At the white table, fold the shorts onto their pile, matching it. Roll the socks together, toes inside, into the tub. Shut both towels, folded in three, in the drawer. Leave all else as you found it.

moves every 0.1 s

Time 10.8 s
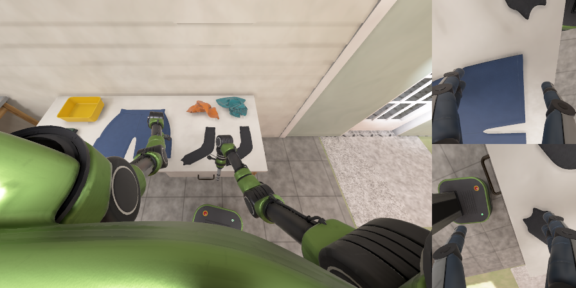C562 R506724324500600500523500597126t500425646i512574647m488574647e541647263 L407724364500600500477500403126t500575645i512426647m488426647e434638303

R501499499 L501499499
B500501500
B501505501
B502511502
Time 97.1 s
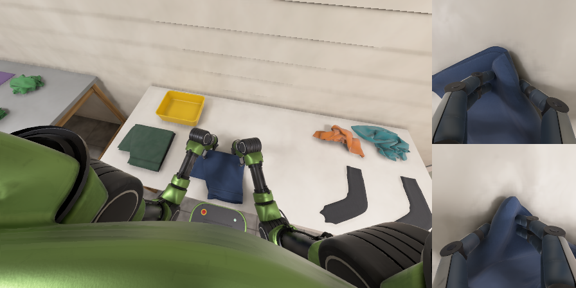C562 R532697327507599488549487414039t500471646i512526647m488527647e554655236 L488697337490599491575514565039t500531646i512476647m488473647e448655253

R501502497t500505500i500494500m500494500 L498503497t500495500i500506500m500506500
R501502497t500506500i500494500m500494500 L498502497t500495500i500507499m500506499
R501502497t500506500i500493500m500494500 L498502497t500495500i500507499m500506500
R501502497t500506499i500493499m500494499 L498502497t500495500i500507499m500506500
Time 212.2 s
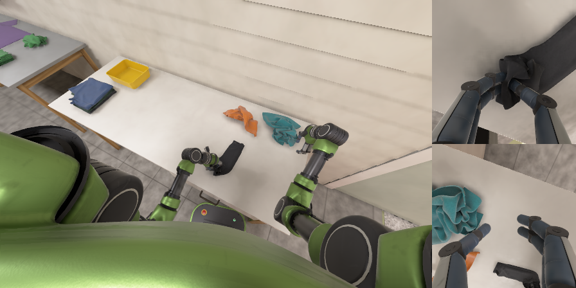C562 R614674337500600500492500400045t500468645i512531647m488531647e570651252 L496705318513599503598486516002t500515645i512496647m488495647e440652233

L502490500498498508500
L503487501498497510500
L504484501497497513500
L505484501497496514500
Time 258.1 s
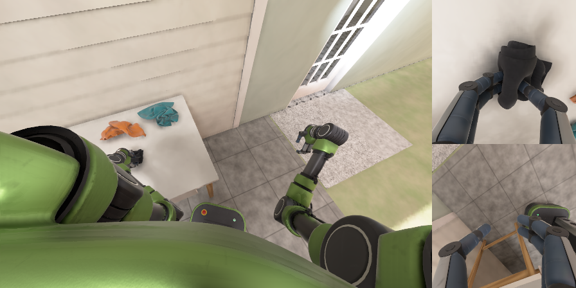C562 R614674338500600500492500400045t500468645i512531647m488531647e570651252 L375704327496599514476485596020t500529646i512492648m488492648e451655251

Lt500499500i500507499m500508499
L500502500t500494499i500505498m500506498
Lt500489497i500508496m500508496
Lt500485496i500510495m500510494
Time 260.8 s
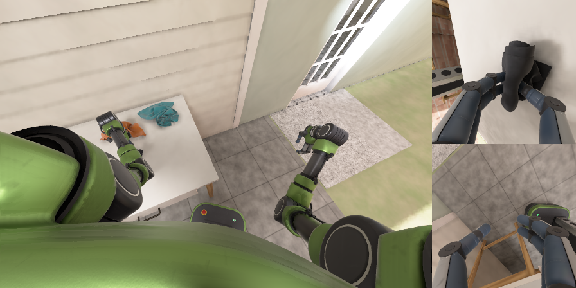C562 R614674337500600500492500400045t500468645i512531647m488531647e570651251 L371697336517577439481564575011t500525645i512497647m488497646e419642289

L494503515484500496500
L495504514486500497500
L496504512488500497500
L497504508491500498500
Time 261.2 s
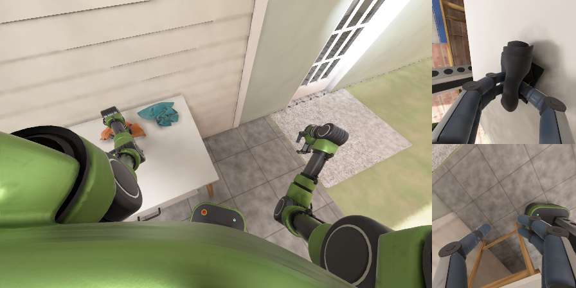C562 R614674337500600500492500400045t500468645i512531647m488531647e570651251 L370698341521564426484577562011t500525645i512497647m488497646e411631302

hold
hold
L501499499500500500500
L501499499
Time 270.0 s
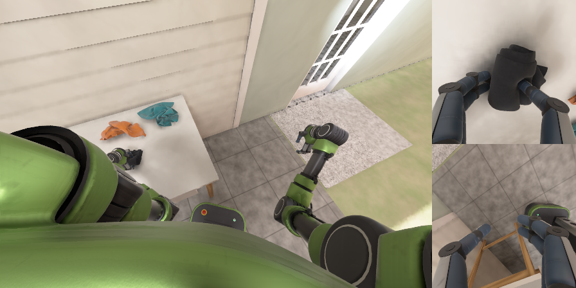C562 R614674337500600500492500400045t500468645i512531647m488531647e570651252 L370704327498599515483485597046t500532646i512469647m488469647e446655254

L500500501i500505500m500505500
L500501501t500494500i500506500m500506500
Lt500494500i500506500m500506500
L500501501t500494500i500506500m500506500
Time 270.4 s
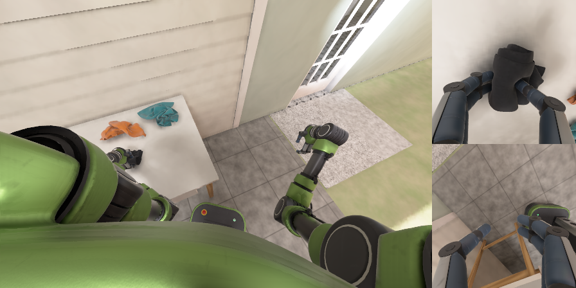C562 R614674337500600500492500400045t500468645i512531647m488531647e570651252 L370704328498599515483485597035t500527646i512476647m488475647e446655254

Lt500493500i500506500m500506500
L500502501t500493499i500506500m500506500
L499502501t500498499i500506500m500506500
Li500506500m500506500
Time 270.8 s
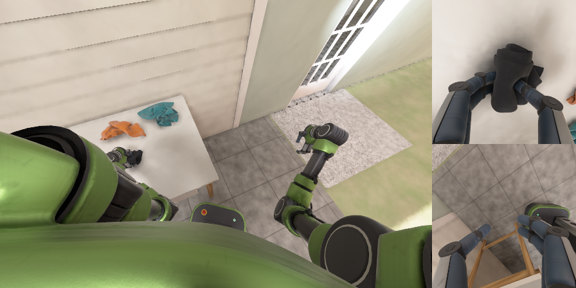C562 R614674337500600500492500400045t500468645i512531647m488531647e570651252 L370704328498599515483485597027t500524646i512481647m488480647e445655254

L500501501i500506499m500507499
L500501501i500506499m500507499
Lt500499500i500506500m500507500
L500502501m500506500
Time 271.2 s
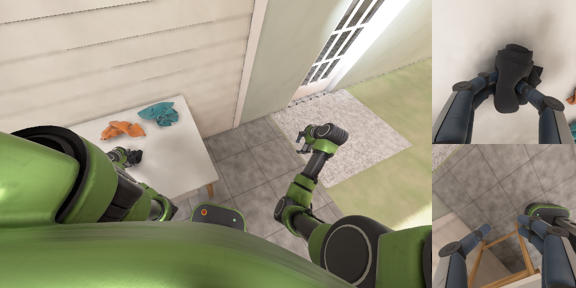C562 R614674338500600500492500400045t500468645i512531647m488531647e570651252 L370704329498599514483485597022t500525646i512486647m488486648e445655255

Li500506500m500507500
Li500507499m500508499
Li500507499m500508499
Lt500499500i500507499m500508499
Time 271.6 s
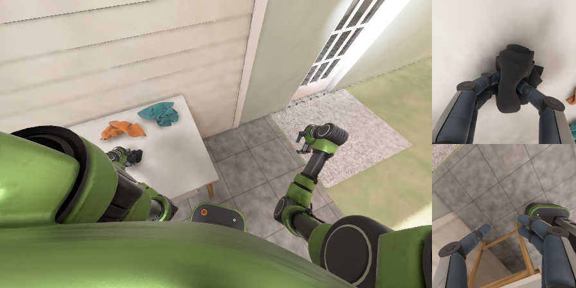C562 R614674338500600500492500400045t500468645i512531647m488531647e570651252 L370704329498599514483485597019t500526646i512490647m488490648e445655255

Li500507499m500508498
Li500507499m500509498
Lt500498499i500508499
Lt500497499i500503498m500504498
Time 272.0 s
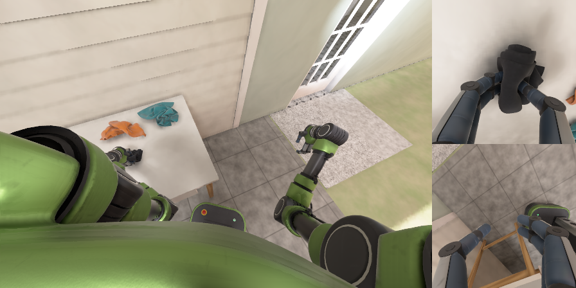C562 R614674338500600500492500400045t500468645i512531647m488531647e570651252 L370704329498599514483485597017t500528646i512494648m488494648e445655255

Lt500493498i500505497m500506497
Lt500489497i500507496m500508496
Lt500488497i500508496m500509496
hold
Li500507497
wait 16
L500498500497500500500
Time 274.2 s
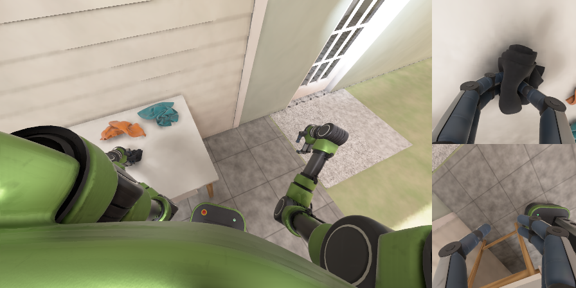C562 R614674337500600500492500400045t500468645i512531647m488531647e570651252 L370704329498599514483485597014t500526645i512495646m488495647e445655255

L499495501495500499500
L499490503491500498500
L498487504488499498500
L497485506485499497500
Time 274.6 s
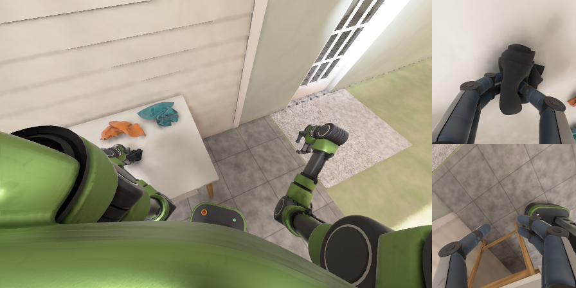C562 R614674337500600500492500400045t500468645i512531647m488531647e570651252 L370703330499600508483492598013t500526645i512495646m488495647e442655257

L497484507483499497500
L497486508482499496500
L497488508481499496500
L497490509480499496500
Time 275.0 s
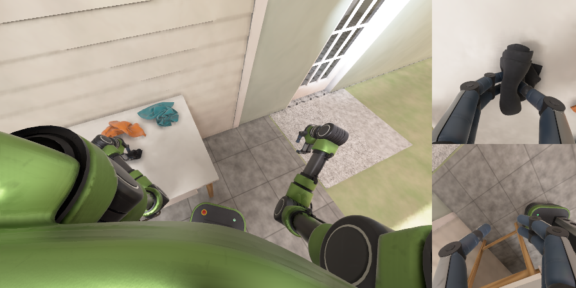C562 R614674337500600500492500400045t500468645i512531647m488531647e570651252 L369698332502599489481512598013t500525645i512495647m488496647e434653265

L497492510479499496500
L497494511479499496500
L496496512480499496500
L496498514481499496500
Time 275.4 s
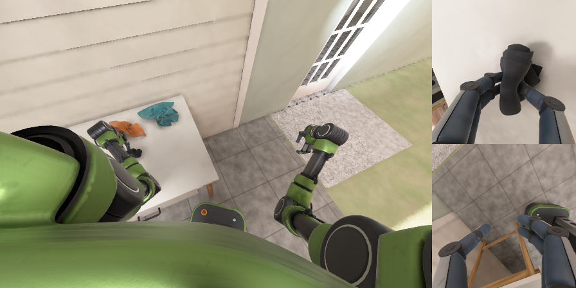C562 R614674337500600500492500400045t500468645i512531647m488531647e570651251 L368696335508592463481538591012t500525645i512495647m488496647e425649277

L495500516483498496500
L495501517484498497500
L494502517485499497500
L495503517485499497500
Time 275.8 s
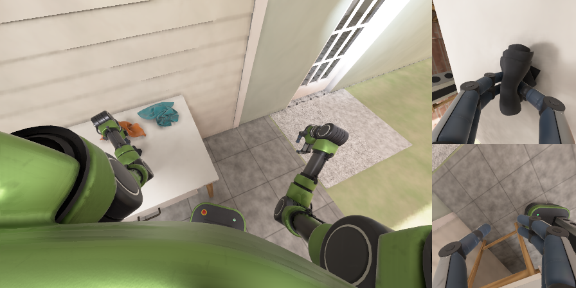C562 R614674337500600500492500400045t500468645i512531647m488531647e570651251 L366696340513583445482556581012t500524645i512495647m488496647e417642290

L495504516486499497500
L495505516488499497500
L495506515489499498500
L496506512491499498500
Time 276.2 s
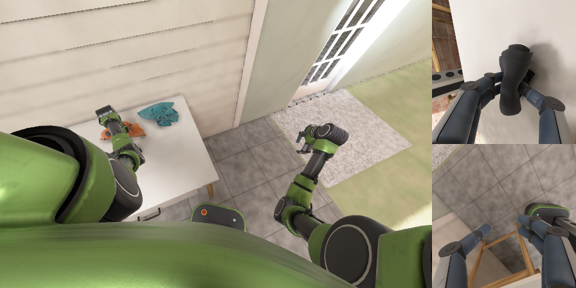C562 R614674337500600500492500400045t500468645i512531647m488531647e570651251 L364698345516572433483569570012t500524645i512495647m488496647e410631302

L498504509493499499500
L499502504
L500500501499500500500
hold
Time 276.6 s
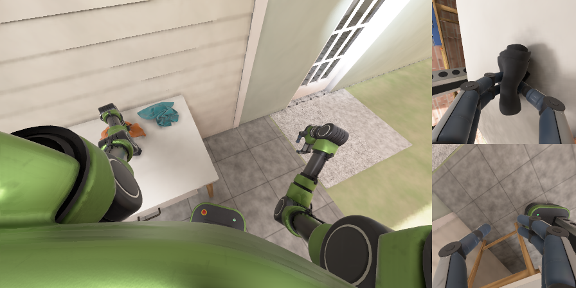C562 R614674337500600500492500400045t500468645i512531647m488531647e570651251 L364699348518568429483574566012t500524645i512495647m488496647e406623309

hold
hold
hold
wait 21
L500500501501500500500
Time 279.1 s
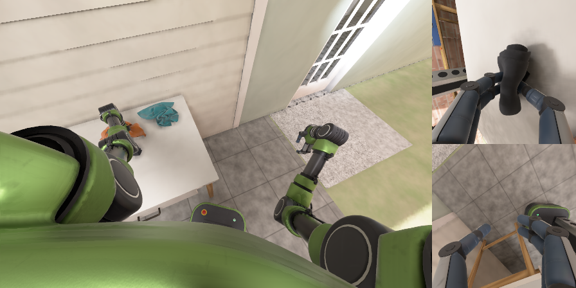C562 R614674337500600500492500400045t500468645i512531647m488531647e570651251 L364699348518568429484573566012t500524645i512495647m488496647e406623309

L500501504502500500500
L499501506503500501500
L499501506504500501500
L499501507504500501500
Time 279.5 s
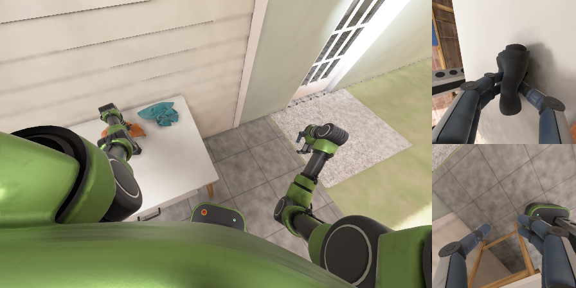C562 R614674337500600500492500400045t500468645i512531647m488531647e570651251 L363700350517570431483572568012t500524645i512495647m488496647e405622310

L500501506504500501500
L500501504
hold
hold
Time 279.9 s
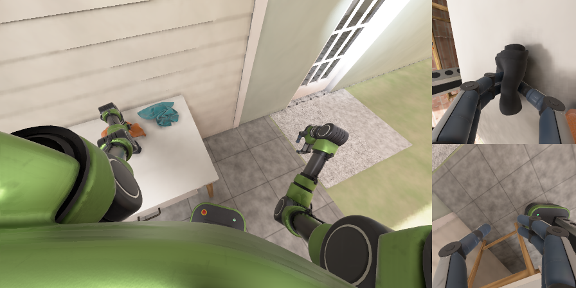C562 R614674337500600500492500400045t500468645i512531647m488531647e570651251 L363701352517572433482569570012t500524645i512494647m488496647e405621310

hold
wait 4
L501498500502500500500
L501497501503500501500t500494499i500503498m500502498
L500496501503500501500t500502500i500488500m500487500
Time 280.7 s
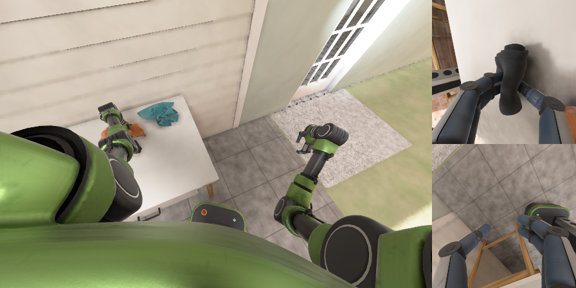C562 R614674337500600500492500400045t500468645i512531647m488531647e570651251 L363700352516574434482568572014t500525645i512493647m488494647e406623309

L500496501504500501500t500509501i500479500m500476500
L499495502505500501500t500511501i500478500m500478500
L499494503508500502500t500510500i500477499m500478499
L499494504509500502500t500504500i500487500m500488500
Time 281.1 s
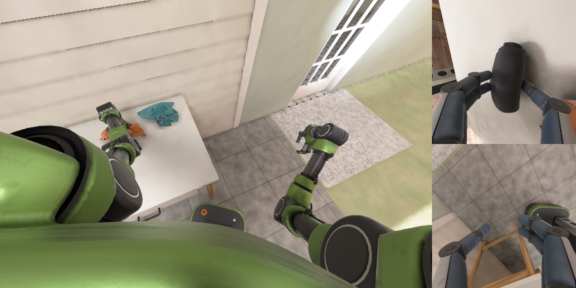C562 R614674337500600500492500400045t500468645i512531647m488531647e570651251 L362699354515578439481562576050t500535646i512468647m488469647e407626307

L500493505509500502500i500494500m500494500
L500494504509500502500m500499500
L500494504510500503500i500501500
L499491503512500503500
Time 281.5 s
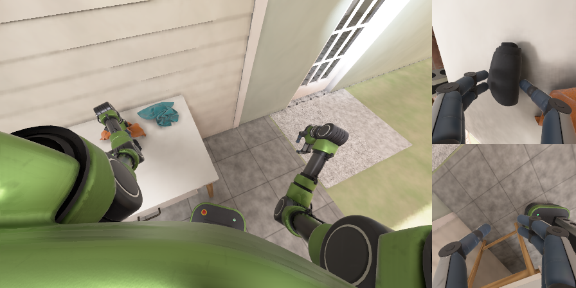C562 R614674337500600500492500400045t500468645i512531647m488531647e570651251 L362698356513584447480554581053t500536646i512465647m488466647e410631302

L500488502514500504500
L500486502516500504500
L500486501516500504500
L500486501516500504500
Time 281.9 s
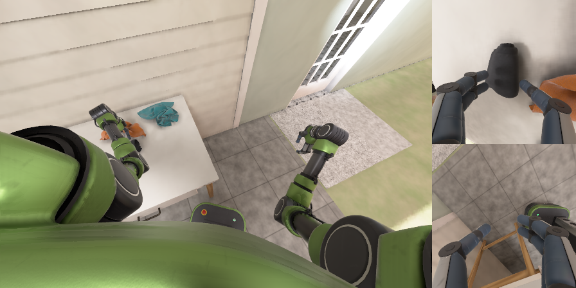C562 R614674337500600500492500400045t500468645i512531647m488531647e570651251 L361693357509593465478536590052t500535646i512466647m488466647e414638295

L500485500516500504500
L502485495516500504500
L503485488515500504500
L505486483514500503500
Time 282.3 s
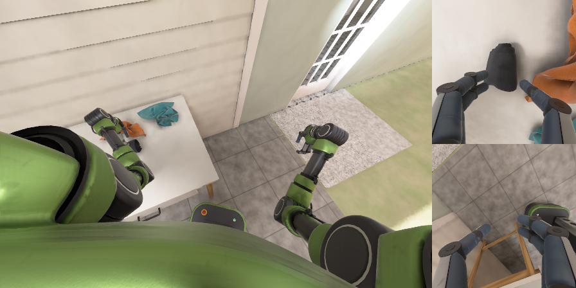C562 R614674337500600500492500400045t500468645i512531647m488531647e570651251 L362689356504598482476518595052t500535646i512466647m488466647e419644286

L505486481514500503500
L505486481514500503500
L505486482513500503500
L504490487509500502500
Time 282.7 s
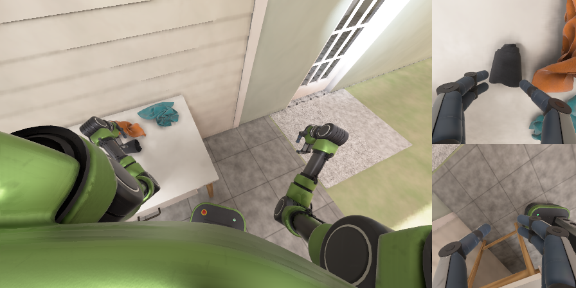C562 R614674337500600500492500400045t500468645i512531647m488531647e570651251 L363685351501600496476504597052t500535646i512466647m488466647e425649276

hold
hold
hold
hold
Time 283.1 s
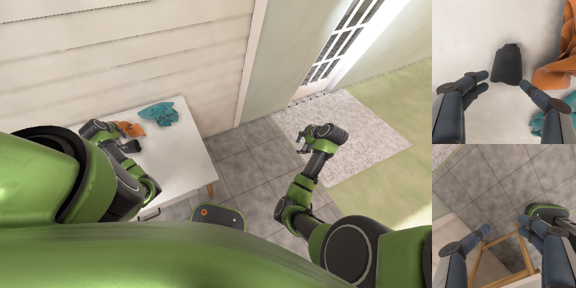C562 R614674337500600500492500400045t500468645i512531647m488531647e570651251 L363684350500600500476500597052t500535646i512466647m488466647e427650273

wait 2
L499502499500499501500t500508500i500492500m500492500
L498506500501498501500t500516500i500483500m500483500
L497509500501497501500t500517500i500483500m500483500
L497510500501497500500
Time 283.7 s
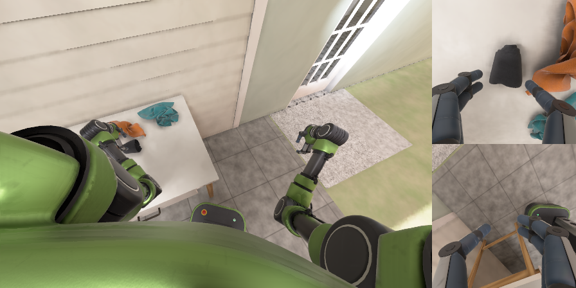C562 R614674337500600500492500400045t500468645i512531647m488531647e570651251 L363686350500600501474499597078t500548646i512453647m488453647e427650273

L497509500501497500500
L497509501501497500500
L498511501
L499512500m500499500
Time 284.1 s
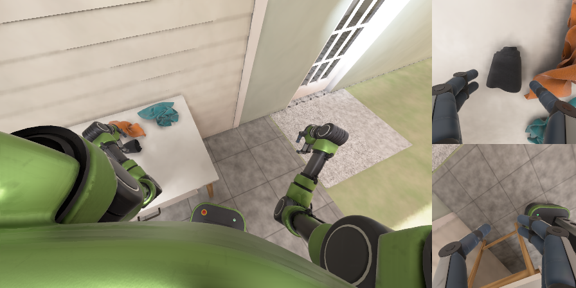C562 R614674337500600500492500400045t500468645i512531647m488531647e570651251 L362689351500600501471499596088t500553646i512448647m488448647e427650273

L500513500
L500514500
L500514501
L500514500
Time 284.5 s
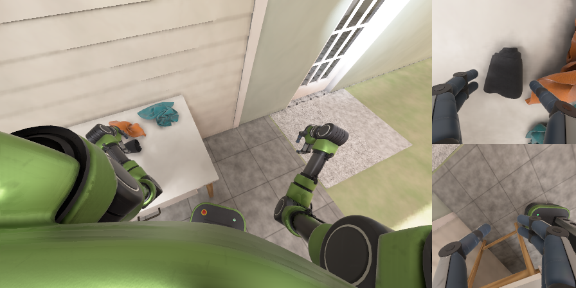C562 R614674337500600500492500400045t500468645i512531647m488531647e570651251 L362694351500600501471499596088t500553646i512448647m488448647e427650273

L500514500
L500513499
L500513499
L500513499
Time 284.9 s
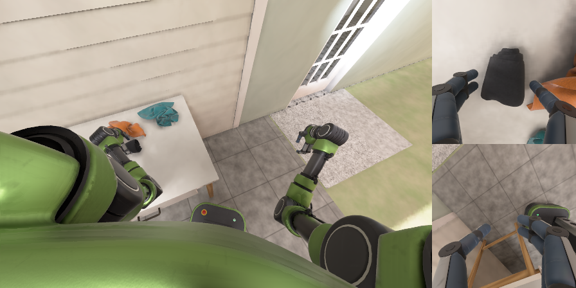C562 R614674337500600500492500400045t500468645i512531647m488531647e570651251 L361699351500600501471498596088t500553646i512448647m488448647e428650273

L500514499
L500513499
L500509499
hold
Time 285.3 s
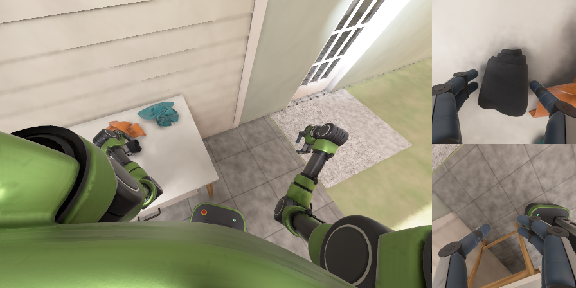C562 R614674337500600500492500400045t500468645i512531647m488531647e570651251 L361703351500600501471499596088t500553646i512448647m488448647e428651272

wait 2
L501499499
hold
L501500499
hold
L500501499
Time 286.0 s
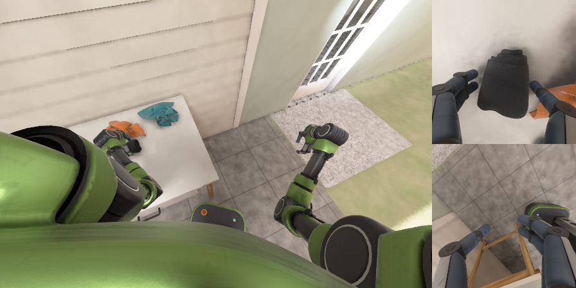C562 R614674337500600500492500400045t500468645i512531647m488531647e570651251 L362704351500600502471498596088t500553646i512448647m488448647e428651272

L500501499
L500501499
hold
hold
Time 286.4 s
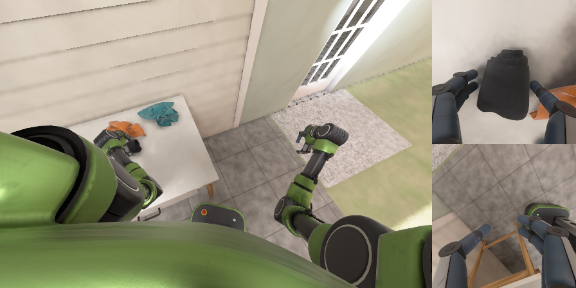C562 R614674337500600500492500400045t500468645i512531647m488531647e570651251 L361705351500600502471498596088t500553646i512448647m488448647e428651272

hold
L500501499t500492500i500508500m500508500
L501502500t500489500i500511500m500511500
L501503500t500489500i500511500m500511500
L501502500501499501500t500489500i500511500m500512500
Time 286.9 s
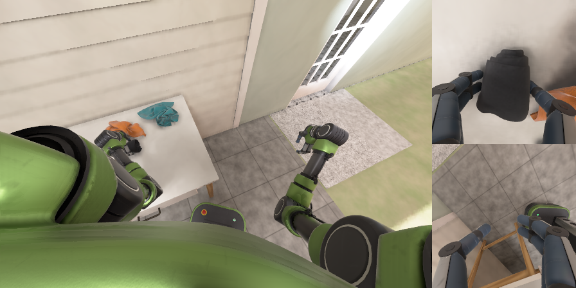C562 R614674337500600500492500400045t500468645i512531647m488531647e570651251 L362705351500600502471498596070t500544646i512457647m488457647e428651272

Lt500488500i500512500m500512500
L500500499t500488500i500512500m500512500
Lt500488500i500512500m500512500
Lt500488500i500512500m500512500
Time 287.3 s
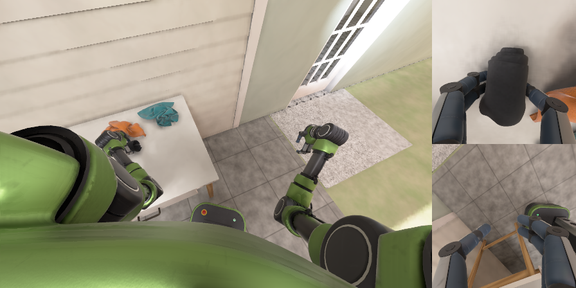C562 R614674337500600500492500400045t500468645i512531647m488531647e570651251 L361706351499600502470497595041t500529646i512472647m488471647e428651272

Lt500496499i500503499m500503499
Lt500492498i500506499m500506499
L501500499t500492497i500507498m500507498
Lt500492498m500507499
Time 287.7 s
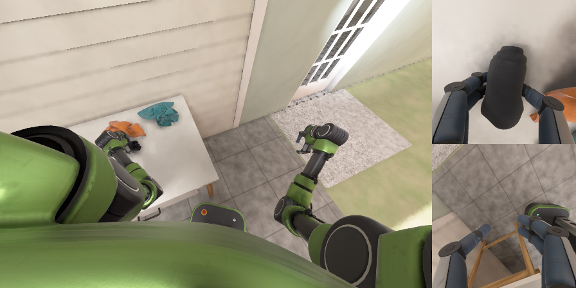C562 R614674337500600500492500400045t500468645i512531647m488531647e570651251 L362706351499600502470497595027t500522644i512478646m488478646e428651272

hold
hold
Lt500497500i500503500m500503500
hold
Lt500496499m500503499
Lt500496499i500504499m500504499
Lt500497499i500503499m500503499
L500500499t500498500i500502500m500502500
Lt500499500i500501500m500501500
hold
Lt500500501i500501500m500501500
Lm500500501
hold
Li500501500m500501500
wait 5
L500499499500501499500t500496499i500503499m500503499
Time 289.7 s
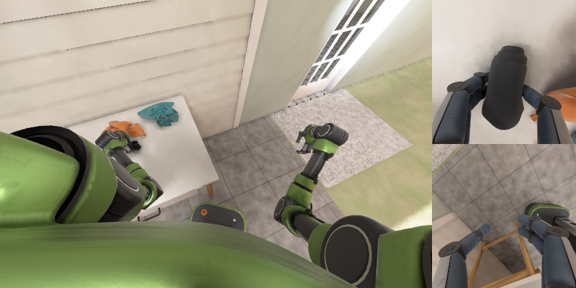C562 R614674337500600500492500400045t500468645i512531647m488531647e570651251 L362706351499600502470497595024t500521646i512480647m488479647e428651272

Lt500494498i500505499m500505499
hold
L500498500m500504499
L500492500t500496499i500504499
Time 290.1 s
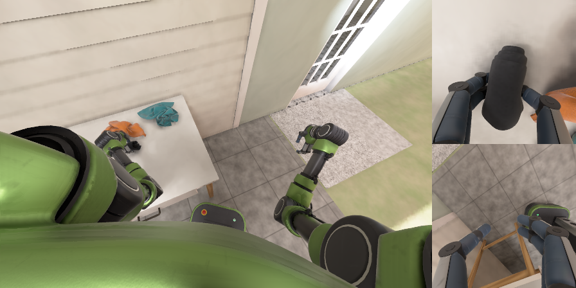C562 R614674337500600500492500400045t500468645i512531647m488531647e570651251 L362706351500600502471498596020t500518645i512482646m488482646e428651272

L500485499m500503499
L500474499t500496499
L500465499
L500459500m500503499
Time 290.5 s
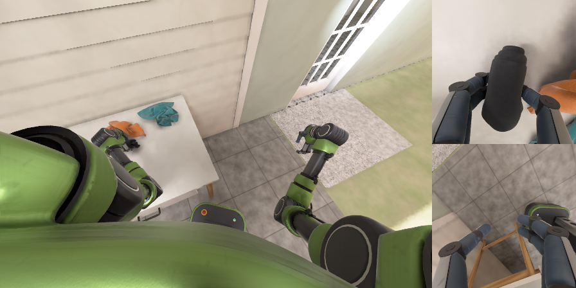C562 R614674337500600500492500400045t500468645i512531647m488531647e570651251 L362699351500600502471498596018t500518645i512482646m488482646e428651272

L499457500
L499457501
L498457501
L497458501
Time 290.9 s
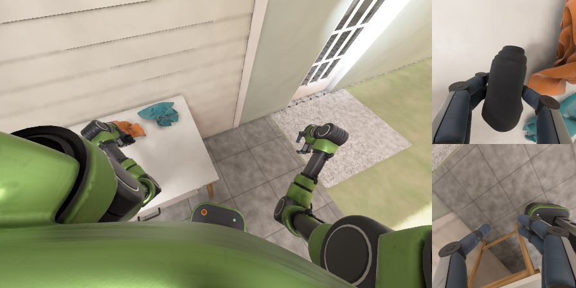C562 R614674337500600500492500400045t500468645i512531647m488531647e570651251 L361685352499600502471497596018t500518645i512482646m488482646e426650274

L497457501
L497457502
L497458502
L497464502
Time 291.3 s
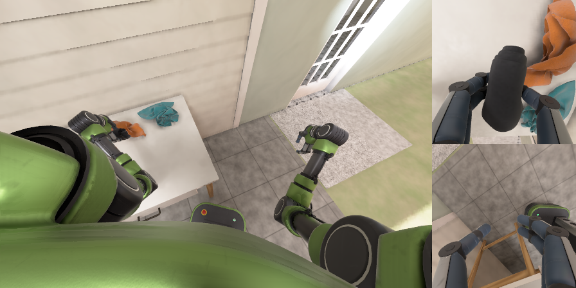C562 R614674337500600500492500400045t500468645i512531647m488531647e570651251 L360673353499600502471498596018t500518645i512482646m488482646e422648278

L498472501
L499483500
hold
hold
